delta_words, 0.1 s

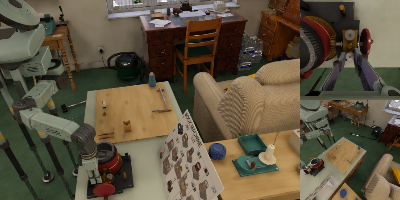R -275 840 612, 0 100 -1, 15 -1 -99, 23. Base. Camera 942, -3 59 81, 100 5 0

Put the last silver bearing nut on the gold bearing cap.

R down 3 away 1 tipaway 0 close 23 B500500500
